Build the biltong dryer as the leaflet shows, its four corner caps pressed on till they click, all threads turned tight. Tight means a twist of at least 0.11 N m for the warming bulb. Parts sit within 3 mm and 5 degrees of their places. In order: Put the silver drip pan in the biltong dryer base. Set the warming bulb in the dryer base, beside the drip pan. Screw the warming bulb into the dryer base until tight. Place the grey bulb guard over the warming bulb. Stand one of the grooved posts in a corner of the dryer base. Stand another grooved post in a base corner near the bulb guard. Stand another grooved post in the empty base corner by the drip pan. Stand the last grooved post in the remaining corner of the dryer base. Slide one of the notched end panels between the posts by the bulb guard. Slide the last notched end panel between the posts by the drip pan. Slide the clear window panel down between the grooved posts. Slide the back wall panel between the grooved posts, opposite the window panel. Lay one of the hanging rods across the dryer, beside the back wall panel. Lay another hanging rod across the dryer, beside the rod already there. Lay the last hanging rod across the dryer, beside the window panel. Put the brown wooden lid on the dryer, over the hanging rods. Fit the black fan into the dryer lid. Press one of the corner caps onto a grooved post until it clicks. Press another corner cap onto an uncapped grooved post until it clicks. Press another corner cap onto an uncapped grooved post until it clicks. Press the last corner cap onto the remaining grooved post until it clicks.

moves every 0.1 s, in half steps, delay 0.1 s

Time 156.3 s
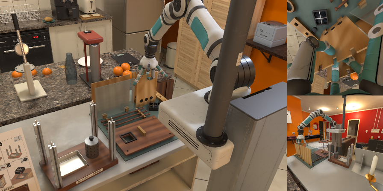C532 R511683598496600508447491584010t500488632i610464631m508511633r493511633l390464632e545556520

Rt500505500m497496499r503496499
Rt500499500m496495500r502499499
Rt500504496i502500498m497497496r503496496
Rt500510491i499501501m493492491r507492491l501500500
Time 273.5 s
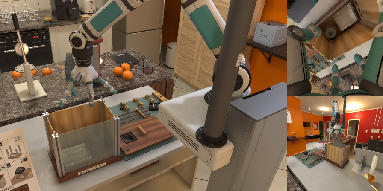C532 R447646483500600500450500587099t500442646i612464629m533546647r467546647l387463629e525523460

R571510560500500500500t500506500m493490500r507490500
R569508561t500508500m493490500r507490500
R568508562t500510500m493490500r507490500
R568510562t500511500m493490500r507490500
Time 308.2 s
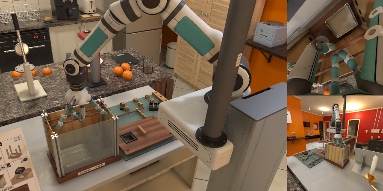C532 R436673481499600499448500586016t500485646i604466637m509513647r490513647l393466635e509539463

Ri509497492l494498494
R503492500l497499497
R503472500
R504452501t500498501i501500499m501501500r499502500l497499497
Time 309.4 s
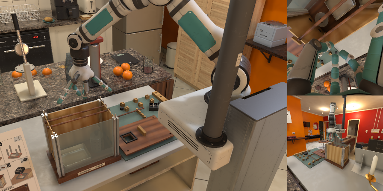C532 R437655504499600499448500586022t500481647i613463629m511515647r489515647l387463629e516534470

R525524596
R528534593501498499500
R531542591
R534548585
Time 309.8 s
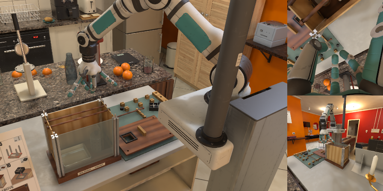C532 R442662525500600499447501585022t500481647i613463629m511515647r489515647l387463629e515540481

R538554578
R542560574
R547564567
R551566559
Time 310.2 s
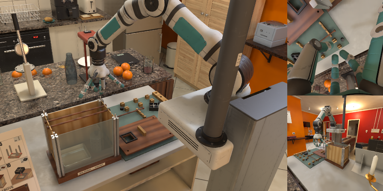C532 R450674542500600499447501585022t500481647i613463629m511515647r489515647l387463629e515549492

R554570554501498501500
R556572548
R559576540
R561576533503500500500
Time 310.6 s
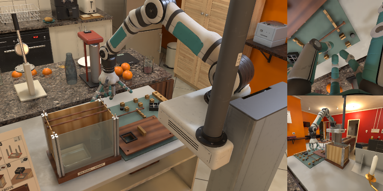C532 R461690554500600499447501585022t500481647i613463629m511515647r489515647l387463629e517558501

R559572526
R552564521
R537554514
R520540506
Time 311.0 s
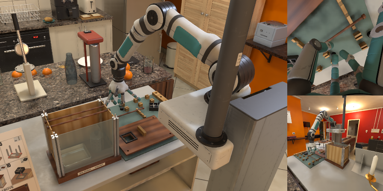C532 R473706559500600500447500585022t500481647i613463629m511515647r489515647l387463629e519566508

R511520500
hold
hold
hold
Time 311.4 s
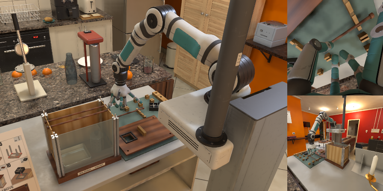C532 R474710560500600500447500585022t500481647i613463629m511515647r489515647l387463629e519570510

R511514506
R521528513
R524536513
R516532510
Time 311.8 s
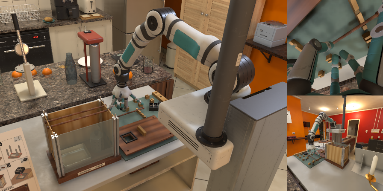C532 R477714562500600500447500585022t500481647i613463629m511515647r489515647l387463629e520572511

R511534503
R507532501
R506530500
R503526500
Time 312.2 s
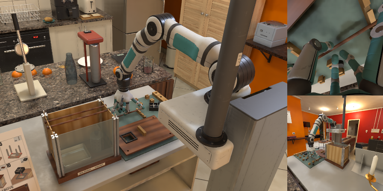C532 R479722563500600500447500585022t500481647i613463629m511515647r489515647l387463629e520579513

R501514499
R501504499
hold
hold
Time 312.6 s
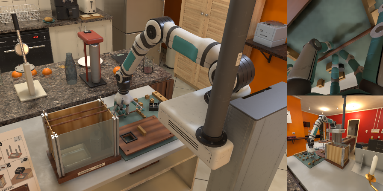C532 R478725563500600500447500585022t500481647i613463629m511515647r489515647l387463629e519582514

Rt500502500m499498500r502498500
Rt500506500m497495500r504495500
hold
Rt500506499m496495499r504495499
Rt500506499m496495499r504495499
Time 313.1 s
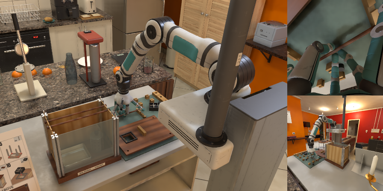C532 R478725563500600500447500585012t500486647i613463629m509511647r492511647l387463629e519582514

Rt500505500m496496500r504495500
Rt500501499m499499499r501499499
Rt500505496i499501501m497496496r503495496l501501501
Rt500510493i496502504m494493494r506492493l504502504
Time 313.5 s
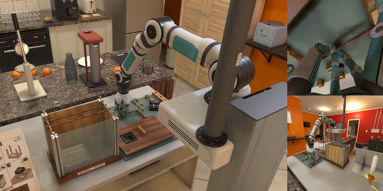C532 R478725563500600500447500585008t500488647i613463629m507510647r493509648l387463629e519582514

Rt500513492i493502506m493491493r507490492l507502506
Rr507491493l506502505
Ri494502505l506502505
Ri494502505l506502505
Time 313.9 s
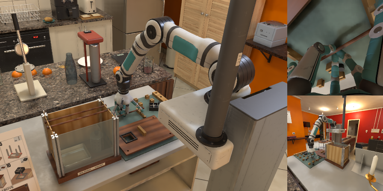C532 R478725563500600500447500585005t500489646i607465635m507508646r494508646l394465635e519582514

Ri494502505l506502505
Ri494502504l506502504
Ri497501502l503501502
hold
Ri496501502l503501502
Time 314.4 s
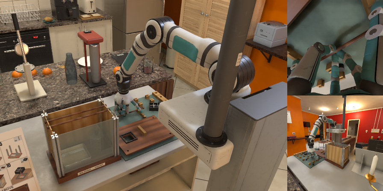C532 R478725563500600500447500585005t500489646i600467640m507508646r494508646l400467640e519582514

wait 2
R501474499i495503503
R496450496500500500500i494503504
R482428484499500499500
R469418474497500497500i496501502l501501501
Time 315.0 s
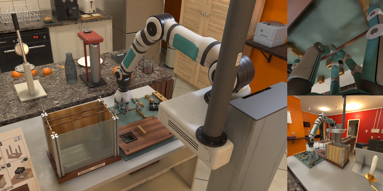C532 R478720562500600500447500585005t500489646i595469643m507508646r494508646l403468641e520578513

R458410469494500497500
R453412465493500496500
R453412462494500497500i499501500l498499499
R453414459494500497500
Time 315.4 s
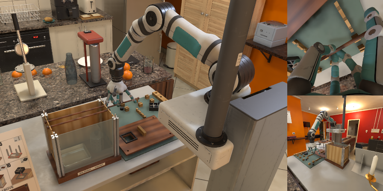C532 R469702556502600497447504585005t500489646i591470645m507508646r494508646l403469642e517566506

R455416455494502497500i499501500m494492495l498499498
R455418452494502497500
R458420446494500497500
R459422442494500497500
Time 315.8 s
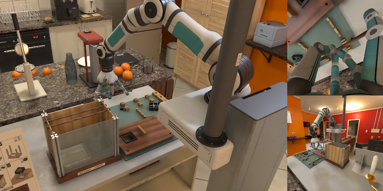C532 R458684546504600494448507585005t500490646i589471645m507509646r494508646l404469642e516556498

R463426435494500497500
R466430429494500497500
R470436422494502497500
R473442417494502497500
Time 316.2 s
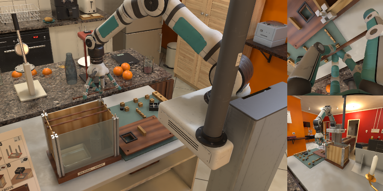C532 R449668533506599490448511584005t500490646i589471645m507508646r494508646l405469643e515547490

R480450409494500497500
R485460405494500497500
R492470401494500497500
R496478397494500497500
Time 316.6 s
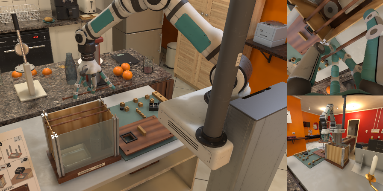C532 R444657513508599487449515584005t500490646i589471645m507508646r494508646l405469643e515540480

R497486395494502497500
R499492397494502497500
R500500401493500499500
R499510408493500499500
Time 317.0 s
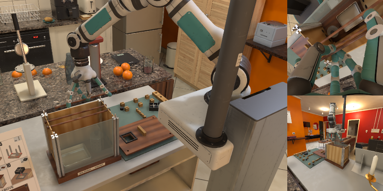C532 R443654491510598484450519584005t500490646i589471645m507508646r494508646l405469643e515535470

R499522428494500497500
R499532451
R501540473497502500500
R503538486497502500500
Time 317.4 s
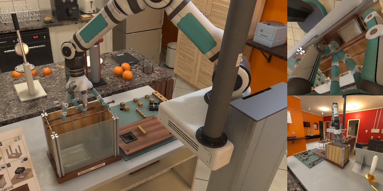C532 R442659475512597480450523583005t500490646i589471645m507508646r494508646l405469643e512535465

R503524494
hold
hold
hold
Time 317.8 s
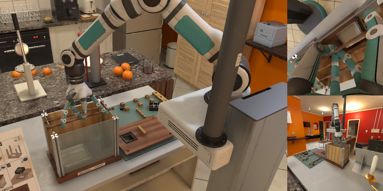C532 R442665473512597479451524584005t500490646i589471645m507508646r494508646l405469643e510538465

R504500501499500501500
R504504501497500506500
R504508501494500508500
R506510500494500508500
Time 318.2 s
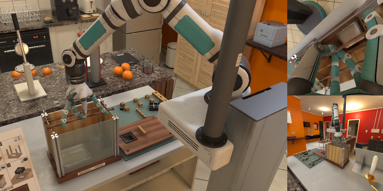C532 R442665473510597478450524583005t500490646i589471645m507508646r494508646l405469643e510538465

R506510500496500510500
R503508500
R500508497
R499508496
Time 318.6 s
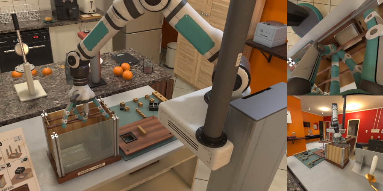C532 R442668473505597475449524583005t500490646i589471645m507509646r494508646l405469643e511538466

R499508496
R501508499501500499500
R503508500501500496500
R503508500503500494500
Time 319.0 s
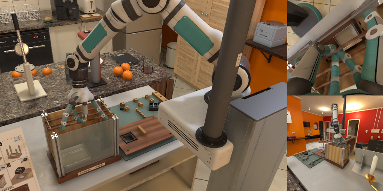C532 R441670473505597475449524583005t500490646i589471645m507509646r494508646l405469643e509540466

R503510500504500493500
R504510499504500496500
R504504499503500497500
hold
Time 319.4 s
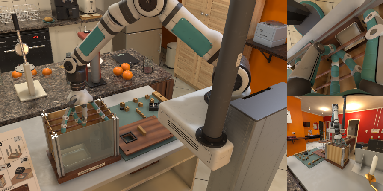C532 R441673473510597478450524583005t500489646i589471645m506508646r494508646l405469643e507542466

R503500500
hold
Rt500509495m496494496r504494496l496499498
Rt500503499m499498499r501498499l499500499
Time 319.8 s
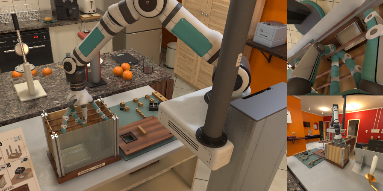C532 R441673473510597478450524583005t500489646i589471645m506508646r494508646l405469643e507542466

Rt500499500m500501500r500501500l501500500
Rr500501500l501500501
Rt500499499m500501500r500501500
Rm501501500r500501500
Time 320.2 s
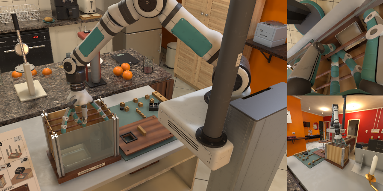C532 R441673473510597478450524583008t500488647i589471645m507509646r493509646l405469643e507542466

Rt500497500i504499498m502503500r498503500l498499499
Rt500497500l497499498
Rt500498500i504499498
Ri502499499r499502500
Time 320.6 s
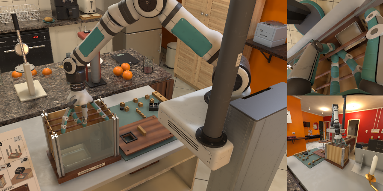C532 R441673473510597478450524583012t500485646i592471644m509511646r492510646l403468642e507542466

Rt500501500r499502500
Rm501502500
hold
Rr499503501
